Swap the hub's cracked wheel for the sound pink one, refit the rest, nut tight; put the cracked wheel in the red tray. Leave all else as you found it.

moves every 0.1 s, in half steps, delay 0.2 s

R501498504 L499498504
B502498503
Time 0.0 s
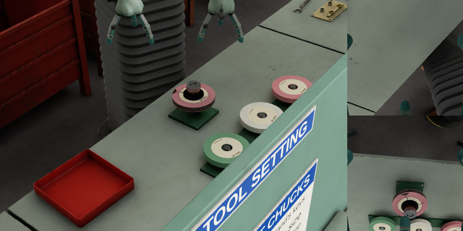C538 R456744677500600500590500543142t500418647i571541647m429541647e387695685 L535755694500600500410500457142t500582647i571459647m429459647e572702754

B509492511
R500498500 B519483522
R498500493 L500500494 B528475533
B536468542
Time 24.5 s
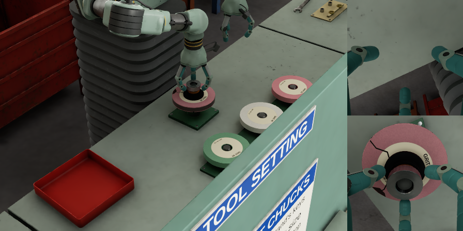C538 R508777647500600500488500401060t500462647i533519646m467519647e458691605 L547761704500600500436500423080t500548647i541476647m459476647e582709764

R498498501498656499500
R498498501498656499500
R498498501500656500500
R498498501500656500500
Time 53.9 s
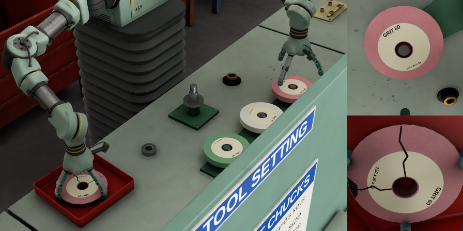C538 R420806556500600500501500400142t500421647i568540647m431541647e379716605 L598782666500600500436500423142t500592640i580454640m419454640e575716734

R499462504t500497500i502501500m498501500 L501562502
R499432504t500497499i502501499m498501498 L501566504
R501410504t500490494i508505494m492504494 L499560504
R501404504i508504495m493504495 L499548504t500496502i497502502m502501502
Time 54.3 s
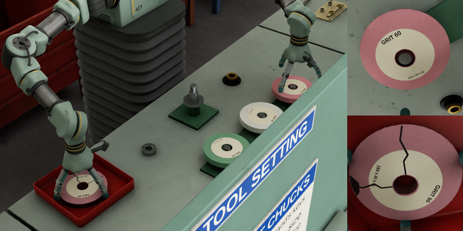C538 R420803556500600500501500400142t500418647i571542646m428542646e378716606 L599789666500600500436500423142t500592640i580454640m419454640e574720732

R499424504m494503496 L499530504t500495503i496502503m503502503
R499450502 L499518504i496502503
Lt500497502i496502503m504502503
Lt500498502i496502503m505503504
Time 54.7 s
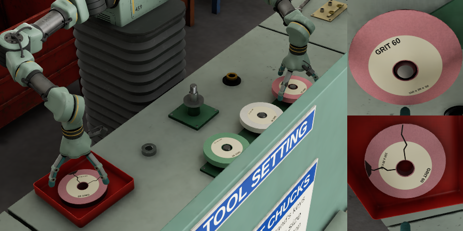C538 R420790556500600500502500400142t500409641i578546642m422546641e374714608 L599797666500600500436500423142t500589642i578455642m421455641e573726731

Lt500498501i496503503m505503503
Lt500497502i495503503m506503503
Lt500496502i495503502m506504502
Li495503501m504502501
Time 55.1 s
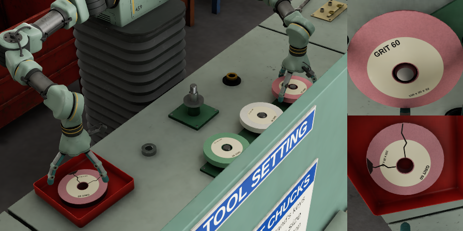C538 R420789555500600500502500400142t500408641i579546641m421546641e374714608 L599798666500600500436500423142t500586645i574457645m426457645e573726731

Lt500496501i496503500m499499499
Lt500500499i498501501m503502502
R504500507500498500500t500510506i493495505m506496505 L498492501t500486504i480511506m523513506
R509510513500496500500t500514506i489494505m509494506 L497482503t500472506i461522506m543525506
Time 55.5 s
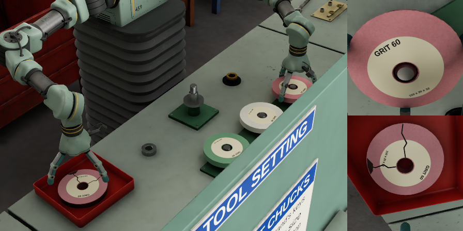C538 R420789556500600500501500400142t500408641i579546641m421546641e374714608 L599798666500600500436500423142t500583646i569460646m428459645e573726731

R527516529500490500500i489494505m510494505 L497458503t500462506i449529501m554531501
R550516548500482500500t500508502i490494502m511494503 L497424503m552530501
R577510571500472500500t500503500i490494501m509495501 L485388500t500462505
R595504589500468500500i490494500m511494500e532488483 L462364495e506450500
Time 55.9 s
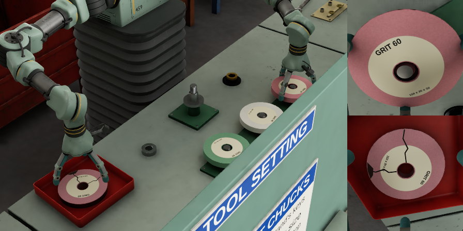C538 R422791558500600500504500400142t500421647i569540646m430541646e374714608 L599796666500600500436500423142t500581646i567462647m432461647e574726731

R604500600500464500500t500503500i490494500m510494500e530490484 L430366490e504432501
R607496603500464500500t500509500i490494500m510494500e552484474 L397382482e497438497
R609496603500464500500t500510500i490494500m510494500e564484469 L373418479i450527501m550531501e494448486
R610496602500462500500t500510500i490494500m510494500 L357460474e488480476
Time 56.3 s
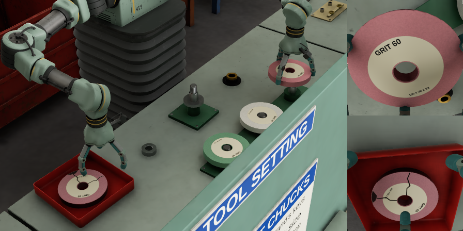C538 R437792571500600500522500402122t500425647i557533647m442533647e377713606 L592777664500600500436500423142t500580647i567462647m432460647e575717734

R610498602500462500500t500508500i490494500m510494500 L354488473
R610498602501462498500t500508500i490494500m510494500 L354500473
R601496595502466499500t500509500i490494500m510494500 L354498473
R582496581501470498500t500509500i496498500m508495500 L353494475
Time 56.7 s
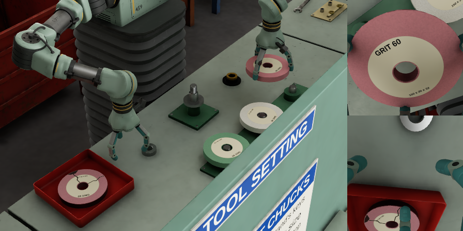C538 R455792586499600499542500409096t500437647i545526647m454527647e387711601 L570771660500600500436500423142t500580647i567462647m431460647e574711731

R558496559500478500500t500510500i496498500m504498500 L351494474
R531496534t500510500m503498500 L351492474
R516496517t500510500 L352492472
Rt500503500i494496499m507496499 L352492472
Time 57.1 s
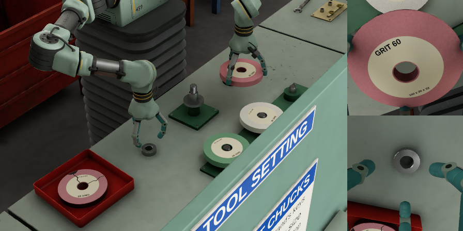C538 R468792598500600500556500417077t500449647i538522647m462522647e400710597 L547771655500600500436500423142t500580647i567462647m431460647e570712723

Rt500512498i482489495m518490495e507502498 L356494474m550532501e438518421
Rt500503499i496498499m503498499 L359494475e432518421
Rt500502500i504503501m495503501 L379494479e438514434
Re509494498 L408492485
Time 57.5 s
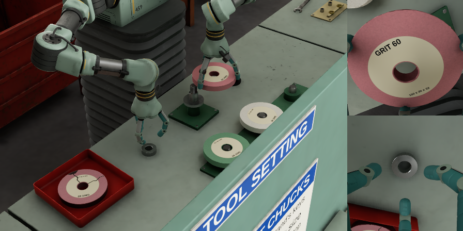C538 R469792599500600500557500418054t500459646i528516645m472516645e403710597 L523771650500600500436500423142t500580647i567462647m431460647e562714711

L442494493
Ri503501500
hold
L497494503
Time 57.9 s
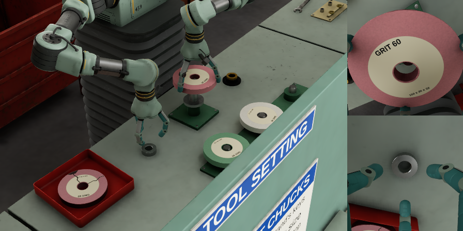C538 R469792599500600500557500418067t500458647i536521647m464521647e403709597 L509771647500600500436500423142t500581647i567462647m431460647e553715702

hold
hold
hold
hold
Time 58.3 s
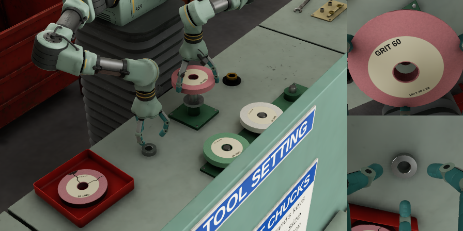C538 R469792599500600500557500418068t500458647i536521646m464521647e403709597 L508771647500600500436500423142t500581647i567461647m431460647e552715702

R499496504 L501494504
L501498504
L501510504
L501522504
L501532504
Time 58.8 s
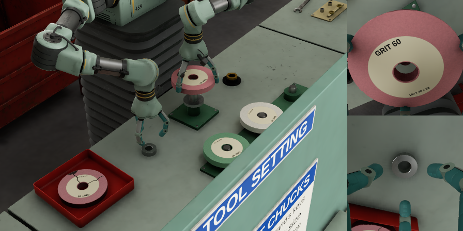C538 R469792599500600500557500418068t500458647i537521646m464521647e403709597 L508771647500600500436500423142t500581647i567461647m431460647e553715702

L499536504
L499538504i450526501m550533501
L499538504
L499538504
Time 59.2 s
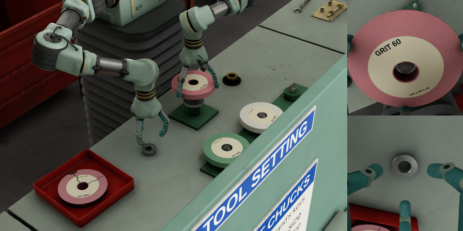C538 R469792599500600500557500418068t500458647i537521646m464521647e403709597 L508777647500600500436500423142t500581647i567461647m431460647e553719702

L499538504
L499538502
L499536504
L499524504e496528501
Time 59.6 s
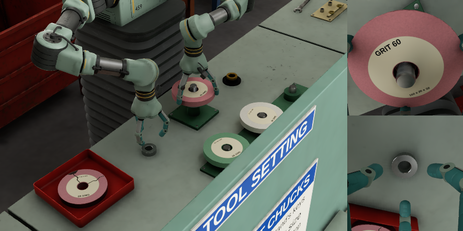C538 R469792599500600500557500418068t500458647i537521646m464521647e403709597 L508785647500600500436500423142t500581647i567461648m431461647e552724702

L499510504
hold
hold
hold
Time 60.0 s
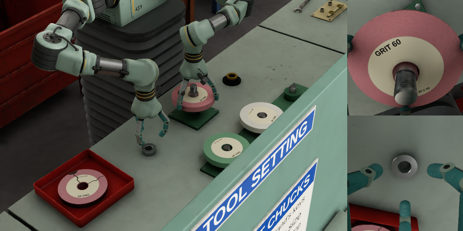C538 R469792599500600500557500418068t500458647i537521646m464521647e403709597 L508789647500600500436500423142t500581647i567461648m431461647e552728702

hold
L499500504t499481505i475514505m525517506
Lt500501500i500500501m500500501
L499498504t500502500i501499500m499499500
L499492504t500502500i502499500m498499500
L499468504t500502499i502499499m498499499
L499438504t500492503i493504503m509505504
L499406502t500477506i474516506m528516507
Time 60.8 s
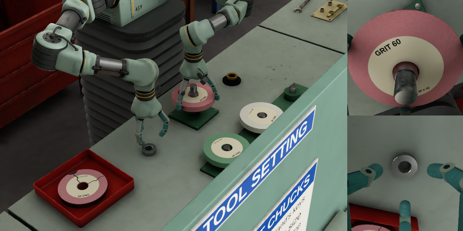C538 R469792599500600500557500418068t500458647i537521646m464521647e403709597 L508789647500600500436500423142t500584646i570459647m428459646e552728702

L501390504t500463506i455526504m546526505
L507398512t500502498i504498497m497498497
L515420525t500506495i511494494m490494494
L536452553t500509495i514492494m486492494
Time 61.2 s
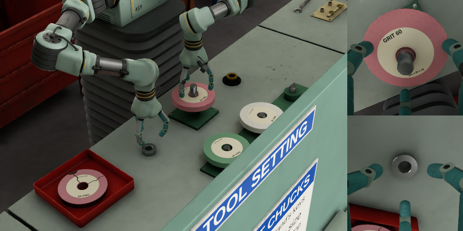C538 R469792599500600500557500418068t500458647i537521646m464521647e403709597 L508775647500600500436500423087t500558652i541476653m458476653e552720702

L556476577t500495497i501499496e561494562
L574492601t500488499i494503498m506504498
L583500614t500485500i491505500m509505500
L587512622i490506500m510506500
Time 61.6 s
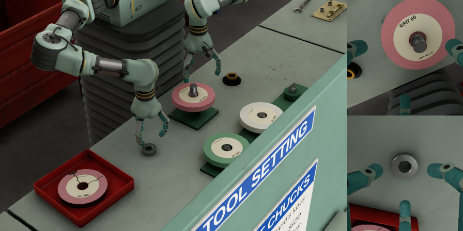C538 R469792599500600500557500418068t500458647i537521646m464521647e403709597 L514767655500600500436500423111t500565647i554469647m445469647e558713707

L587528622t500494500i489506500m511506500
L586560624t500497500i491505500m509505500e568544637
L587586622t500497500i496502500m504502500e556562642
L587606622t500494500i497502500m504502500
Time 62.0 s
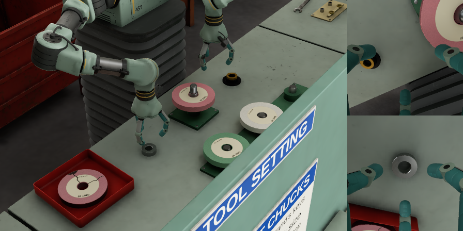C538 R469792600500600500557500418068t500458647i537521646m464521647e403709597 L528770673500600499436500423086t500552647i543475647m456475647e571715725

L582608616t500499500i493504499m507504499
L567588597t500485498i477514494m524513494
L547562573t500497500i499500500m501500500
L527534542i505497501m495497501
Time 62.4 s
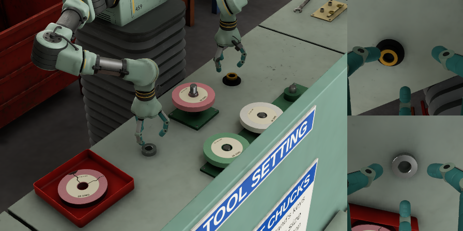C538 R469792599500600500557500418068t500458647i537521646m464521647e403709597 L542786692500600500436500423074t500548647i537478646m463479646e580725749

L513514520
hold
hold
hold
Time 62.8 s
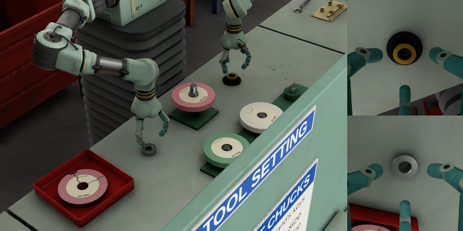C538 R469792600500600500557500418068t500458647i537521646m464521647e403709597 L547793699500600500436500423071t500545647i537478647m463478647e581729760

hold
L499504502t500497500i497502500m503502500
L499512502t500493499i492505499m508505499
L499528502t500497500i497502500m503502500
L499544502t500501500i501499500m499499500
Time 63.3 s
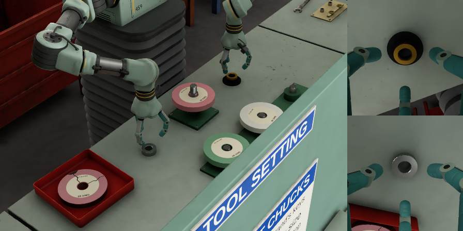C538 R469792599500600500557500418068t500458647i537521646m464521647e403709597 L547793699500600500436500423071t500544647i537478647m463478647e581729760

L499554504
L499554504t500496500i496502500m504502500
L499544504t500495500i496503500m504503500
L499532502
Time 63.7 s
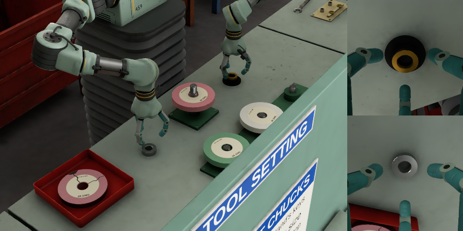C538 R469792599500600500557500418068t500458647i537521646m464521647e403709597 L547800699500600500436500423068t500543647i536479647m464479646e580732760

Lt500495500i496503500m504503500
Lt500495500i496502500m504502500
L499500502t500495500i496502500m504502500
Lt500495500i496502500m504502500
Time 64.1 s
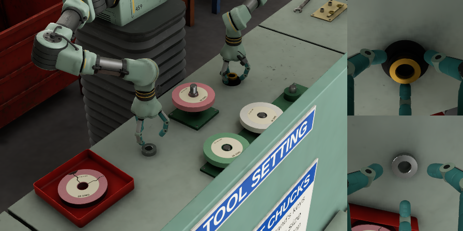C538 R469792599500600500557500418068t500458647i537521646m464521647e403709597 L547805699500600500436500423056t500536647i531482647m469482647e579736761

Lt500495500i496502500m504502500
Lt500495500i496502500m504502500
Lt500495498i493504498m507504498
Lt500483493i478513490m522513490
L499494502t500472486i466520478m534520478
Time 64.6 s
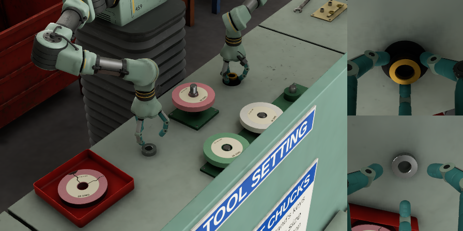C538 R469792599500600500557500418068t500458647i537521646m464521647e403709597 L547806699500600500436500423047t500531647i527484647m472484647e579736761

L496484499t500469484i462522474m537522474
L486462485i464521475m537521475
L470430462i464521476
L452402438
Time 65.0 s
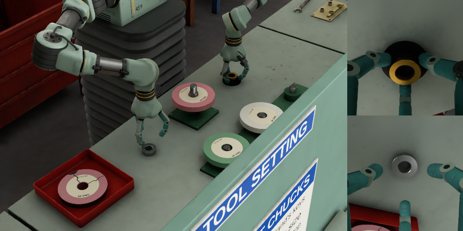C538 R469792599500600500557500418068t500458647i537521646m464521647e403709597 L547805699500600500436500423042t500529646i525485646m474486646e579736761

L435382416
L423374402
L418372396
L417376394e450432360
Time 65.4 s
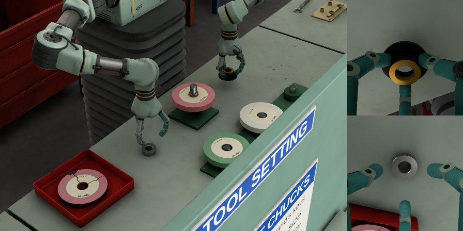C538 R469792600500600500557500418068t500458647i537521646m464521647e403709597 L541793691500600500436500423042t500528645i525485646m474485646e579730750

L416382396
L416404396
L416432396
L418470396
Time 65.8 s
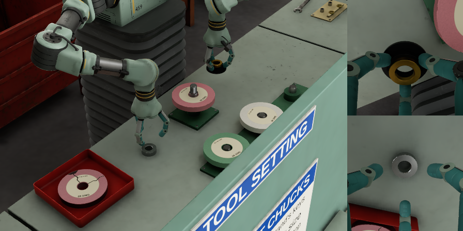C538 R469792599500600500557500418068t500458647i537521646m464521647e403709597 L528774673500600500436500423042t500528645i525485646m474485646e572718727

L422506399
L431524415
L448524436
L468514461
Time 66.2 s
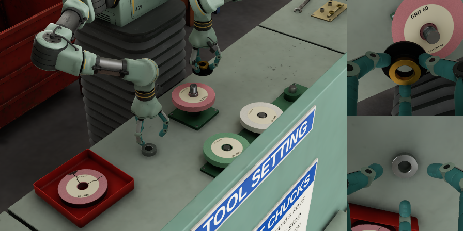C538 R469792599500600500557500418068t500458647i537521646m464521647e403709597 L515766656500600501436501423042t500528645i525485646m474485646e560712709

Li465522476m537520476
hold
hold
hold
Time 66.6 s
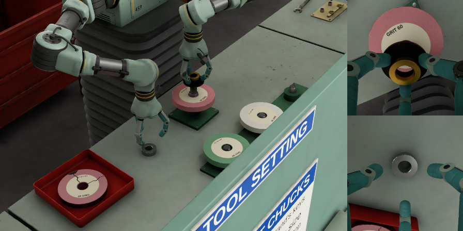C538 R469792599500600500557500418068t500458647i537521646m464521647e403709597 L508770647500600501436500423042t500528645i525485646m474485646e553714702

hold
L499498502
L499500502
L499508504
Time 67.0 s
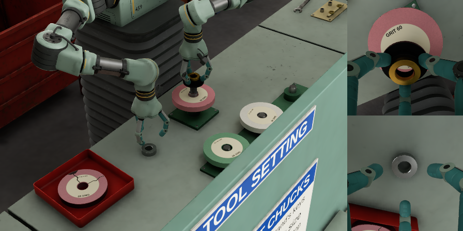C538 R469792599500600500557500418068t500458647i537521646m464521647e403709597 L508770647500600500436500423042t500528645i525485646m474485646e552714701

L499516504e498524499
L499522504
L499526504
L499526502
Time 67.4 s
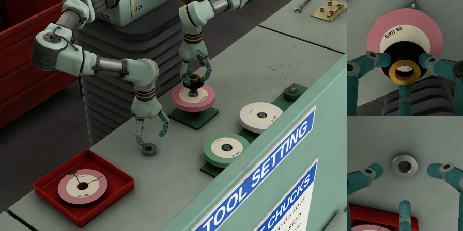C538 R469792599500600500557500418068t500458647i537521646m464521647e403709597 L508772647500600500436500423042t500528645i525485646m474485646e552716701

L499526504
L499526504
L499526504
L501526504
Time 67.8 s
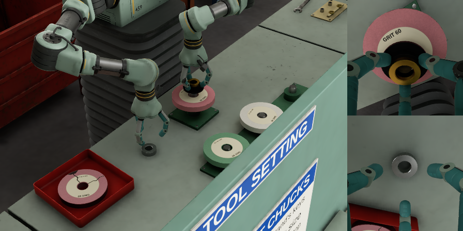C538 R469792599500600500557500418068t500458647i537521646m464521647e403709597 L508777647500600500436500423042t500528645i525485646m474485646e552720701

L501524504
L501516504
L499508504
L499502504
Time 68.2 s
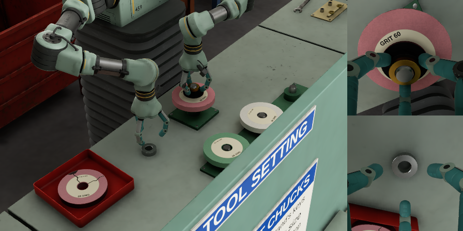C538 R469792599500600500557500418068t500458647i537521646m464521647e403709597 L508782647500600500436500423042t500528645i525485646m474485646e552723702

hold
hold
hold
R499502504 L499498502t500485494i480513491m521511491
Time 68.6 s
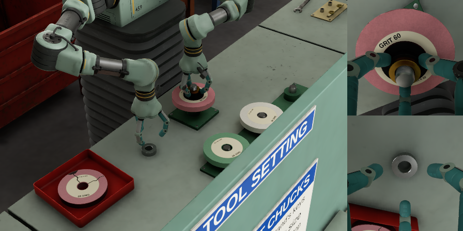C538 R469792599500600500557500418068t500458647i537521646m464521647e403709597 L508783647500600500436500423042t500528645i525485646m474485646e552724702

R497510503 Lt500499500i499500500m501500500
R497528503 L499496502t500501500i501499500m499499500
R497544503 L499494504t500502500i502499500m498499500
R499556504 L499484504t500503500i502499500m498499500
R499560504 L499470504t500508500i507496500m494496500
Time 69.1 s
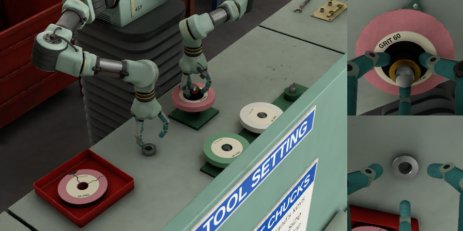C538 R469794600500600500556500417068t500458647i537521646m464521647e403710597 L508783647500600500436500423046t500530646i527484646m473484646e552724702

R499552504 L499450504t500510500i509495500m492495500
R499542504t500504500i496498500m504498500 L501436504m493496500
R499526504t500505500 L501432504t500504500i504498500
Rt500505500i496498500m505497500 L501436504
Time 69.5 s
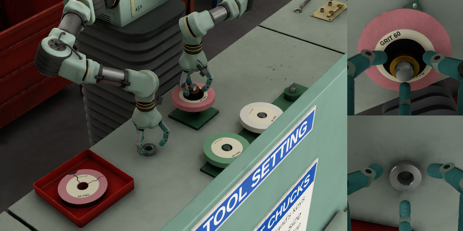C538 R469803599500600500557500418068t500458647i537521646m464521647e405714596 L508780647500600500436500423059t500537646i532481646m468481646e552722702

Rt500505500i496498500m505497500 L499450502
Rt500505500i496498500m505497500 L499466502
R501498502t500505500i496498500m505497500
Rt500505500i496498500m505497500
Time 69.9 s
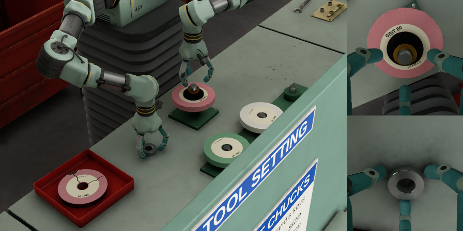C538 R469807600500600500557500418058t500463647i533519646m468518647e406716596 L508770647500600500436500423067t500541646i536479646m464479646e552714701

Rt500505500i496498500m505497500
Rt500505500i496498500m501500500
Rt500501500i496498500
Rt500506498i492496498m509495497
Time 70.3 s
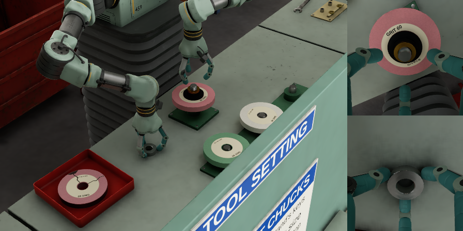C538 R469807600500600500557500418047t500469647i528516646m473515647e406716596 L508768647500600500436500423067t500541646i536479646m464479646e552713701

R501492504t500518493i478487490m525485488 L502490507
R502482507500498500500t500529485i466480478m537478476 L506480514
R515458521500492500500t500532483i463478475m538477473 L519470535
R533424543500484500500i463479475 L535468565e545494545
R556392571500478500500t500530484 L554474593
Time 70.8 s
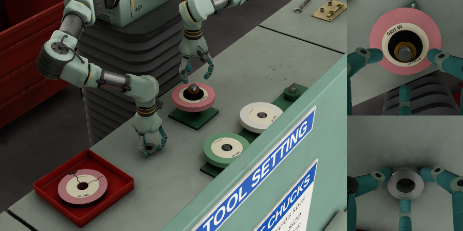C538 R469807600500600500557500418042t500472646i526515646m475515646e406716596 L508767647500600500436500423067t500541646i536479646m464479646e553712702

R576372596500472500500 L566482616
R588364610500468500500 L575492627
R590364617500466500500 L576496631
R592372617500466500500 L576498631
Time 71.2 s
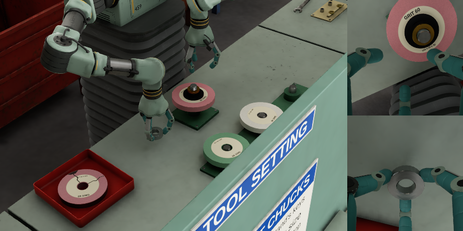C538 R476793608500600500565500424041t500472646i526515646m475515646e412709595 L515763659500600500436500423067t500541646i536479646m464479646e562711712

R590388619500468500500e630426524 L574498631
R590420619500468500500 L574498631
R588456616500466500500 L574498631
R579492605500470500500 L571496626
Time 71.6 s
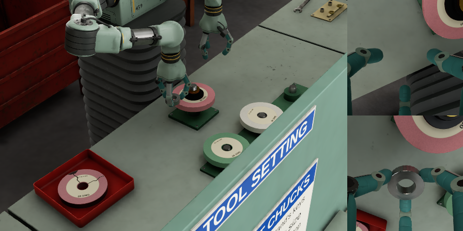C538 R491773626500600500578500437041t500473646i526515646m475515646e430697596 L528763679500600500436500423067t500541646i536479646m464479646e574711731

R565518584502474501500 L568496616
R543528559502482501500 L553498595e517506618
R524520532 L535498565e509508582
R509510513501494498500 L517498534e503502545
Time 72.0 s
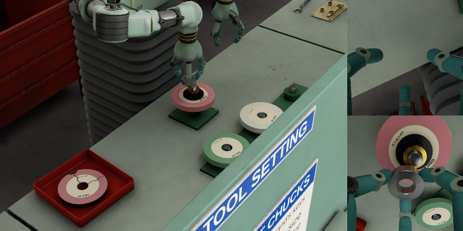C538 R505769643500600499587500451041t500473646i526515646m475515646e451693602 L540763699500600499436499423067t500541646i536479646m464479646e581711755

R499502502 L504498514e501502517
Le501502504
hold
hold
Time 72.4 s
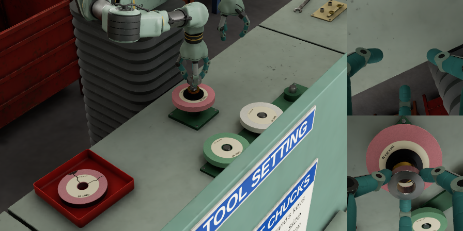C538 R508772648500600500590500456041t500473646i526515646m475515646e456695604 L545763708500600500436500423067t500541646i536479646m464479646e583712766

hold
hold
hold
R496498499 L496498499
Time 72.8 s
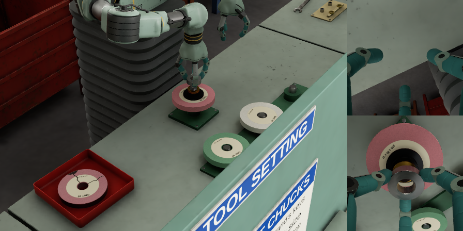C538 R508772647500600500590500456041t500473646i526515646m475515646e456695604 L545763708500600500436500423067t500541646i536479646m464479646e583712766

hold
R496498499
hold
hold
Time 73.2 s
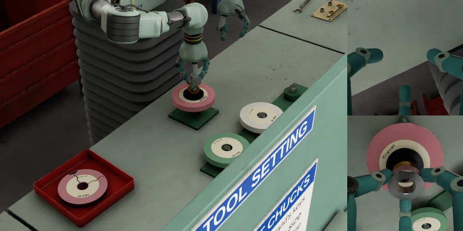C538 R508772647500600500590500456041t500473646i526515646m475515646e456695603 L545763708500600500436500423067t500541646i536479646m464479646e583712766

hold
R498498501
R498502501 L496496501
R498508501
R498514501
R498518501
R498520501
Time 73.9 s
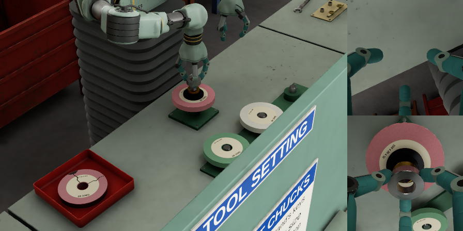C538 R508773647500600500590500456041t500473646i526515646m475515646e456695603 L544763707500600500436500423067t500541646i536479646m464479646e583712765

R498516501
hold
R498502501
hold
